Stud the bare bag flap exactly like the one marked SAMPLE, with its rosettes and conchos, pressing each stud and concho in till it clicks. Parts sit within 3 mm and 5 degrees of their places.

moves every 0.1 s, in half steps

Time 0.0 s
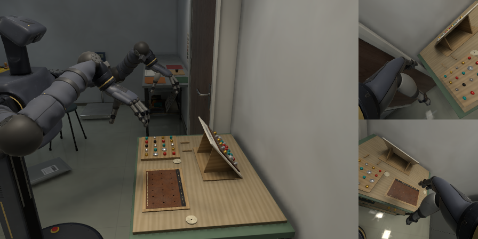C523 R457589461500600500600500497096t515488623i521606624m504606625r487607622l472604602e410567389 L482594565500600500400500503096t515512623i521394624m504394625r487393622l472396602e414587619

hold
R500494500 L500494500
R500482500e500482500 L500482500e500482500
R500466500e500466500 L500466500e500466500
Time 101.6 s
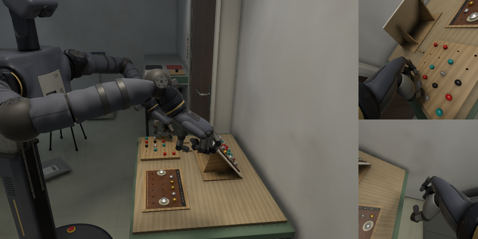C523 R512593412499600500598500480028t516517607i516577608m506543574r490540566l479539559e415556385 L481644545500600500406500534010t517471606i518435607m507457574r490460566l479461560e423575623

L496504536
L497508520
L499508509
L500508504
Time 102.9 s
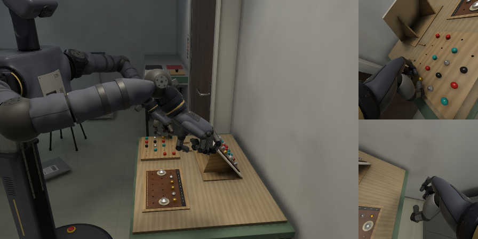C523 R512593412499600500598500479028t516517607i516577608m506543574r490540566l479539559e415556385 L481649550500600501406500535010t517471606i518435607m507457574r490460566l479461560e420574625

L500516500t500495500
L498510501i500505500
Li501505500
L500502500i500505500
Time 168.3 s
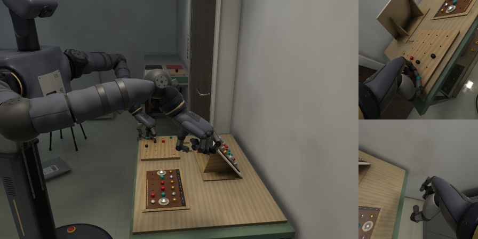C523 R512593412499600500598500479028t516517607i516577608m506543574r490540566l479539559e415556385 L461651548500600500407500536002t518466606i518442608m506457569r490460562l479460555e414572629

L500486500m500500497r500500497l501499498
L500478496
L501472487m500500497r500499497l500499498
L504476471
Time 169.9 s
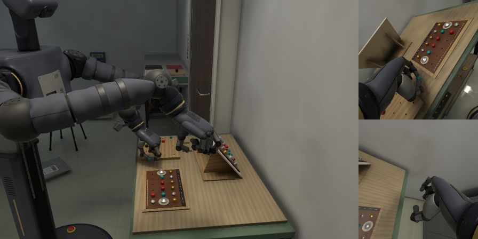C523 R512593412499600500598500479028t516517607i516577608m506543574r490540566l479539559e415556385 L471645488500600500407500536003t518466606i518442608m506455562r490458556l478458551e453592578

L519500395e521510394
L519500395e515506396
L518502398e508504399
L516502409e501502410
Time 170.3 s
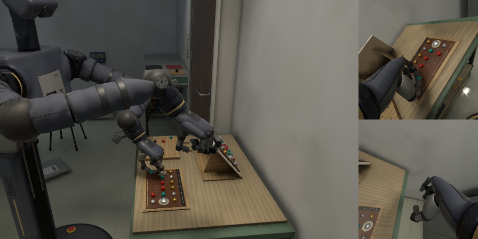C523 R512593412499600500598501479028t516517607i516577608m506543574r490540566l479539559e415556385 L475646465499600501407499536003t518466606i518442608m506455562r490458556l478458551e457593555

L513502425
L510504445
L506506464
L504508482
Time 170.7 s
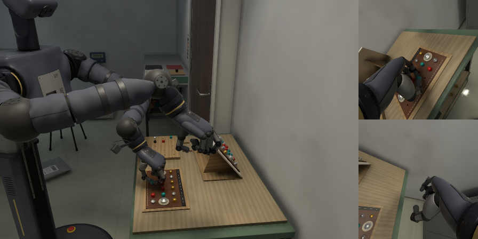C523 R512593412499600500598500479028t516517607i516577608m506543574r490540566l479539559e415556385 L477647452499600501407499536003t518466606i518442608m506455562r490458556l478458551e455594542

L501508491
L501510497
L500510500
hold
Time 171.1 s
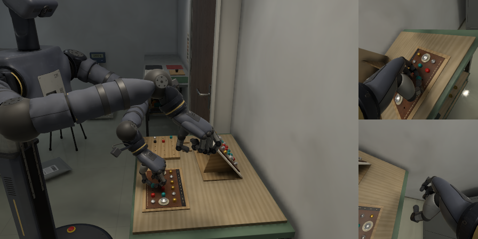C523 R512593412499600500598500479028t516517607i516577608m506543574r490540566l479539559e415556385 L477649451500600500407500536003t518466606i518442608m506455562r490458556l478458551e455595541

L500504500
hold
hold
hold
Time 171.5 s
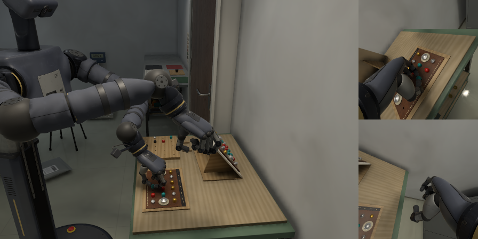C523 R512593412499600500598501479028t516517607i516577608m506543574r490540566l479539559e415556385 L477649451500600500407500536003t518466606i518442608m506455562r490458556l478458551e455595541

L498506501
L498512501
L498514501
L500510500
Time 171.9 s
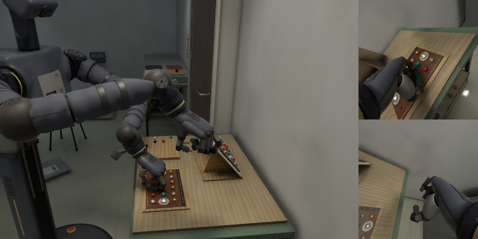C523 R512593412499600500598501479028t516517607i516577608m506543574r490540566l479539559e415556385 L477652451500600500407500536003t518466606i518442608m506455562r490458556l478458551e454596541

L500506500
L500504500
hold
hold
hold
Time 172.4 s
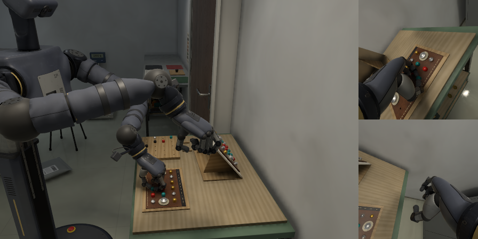C523 R512593412500600500598500479028t516517607i516577608m506543574r490540566l479539559e415556385 L477652451500600500407500536003t518466606i518442608m506455562r490458556l478458551e454596541

L501514502t501490495i502511493r500499500
L501524502t501489495i502512493
L499524503
L501524502
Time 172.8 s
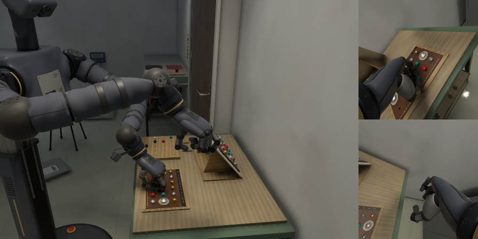C523 R512592413500600500598500480028t516517607i516577608m506543574r490540566l479539559e415556385 L477653451501600499407501536003t517466605i518442607m506455562r490457556l478458551e453597541

hold
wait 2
L500512500t501494498i501506498e501498497
L500502500t500501500i500501500e504492499
L500498500t500502500i500499500
